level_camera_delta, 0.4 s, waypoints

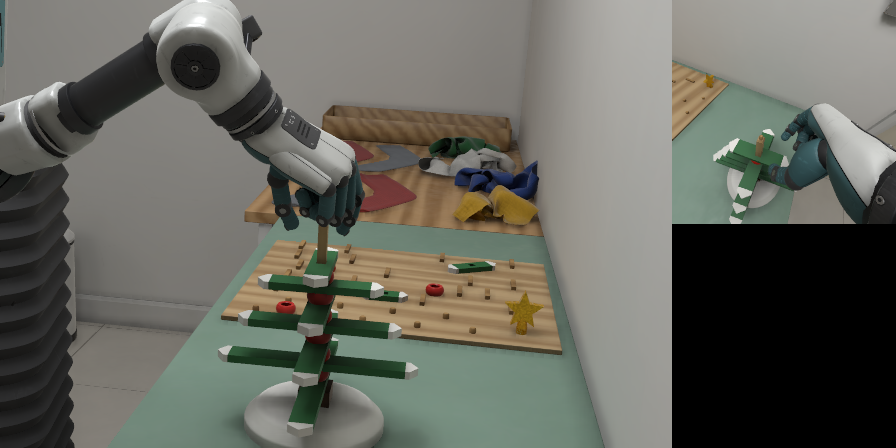R -6 261 942, 4 92 39, 99 2 -14, 24, tips 15 20 124, 15 74 125, 6 43 74, -10 40 66, -21 39 60. Base. Camera 513, 1 27 96, 100 -5 0

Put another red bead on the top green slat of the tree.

R504446529500500500499t500501500i500499500m500500500r500500500l500500500 B500500500
